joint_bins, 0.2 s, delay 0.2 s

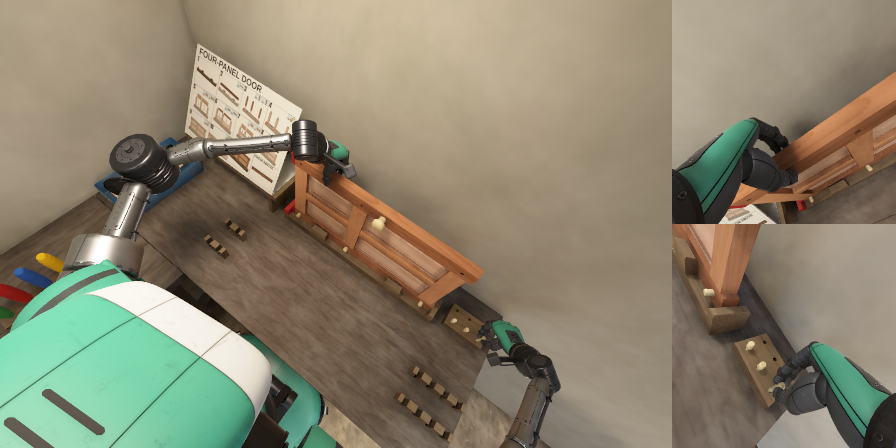R joints 67 57 -74 47 116 -51 -56, 579 -482 69, -1 1 -100, 87 49 -1, 3, tips 16 36 124, 24 53 125, 7 56 126, -10 41 58, -21 39 53. L joints 98 40 -78 94 65 -82 53, 580 126 334, -1 0 -100, -100 2 1, 26, tips 14 -25 127, 23 -66 125, 6 -67 124, -10 -40 59, -21 -40 53. Torso joints 306. Base. Camera 139 -117 964, 45 21 -87, 59 -80 12

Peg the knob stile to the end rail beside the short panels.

131 155 121 190 100 138 176 0 127 130 127 128 128 128 128 127 127 128 128 128 128 128 128 128 128 128 128 128 128 128 29 128 128 128 128 128 128 128 128 128 128 128 128 128 128 128 128 128 128 128
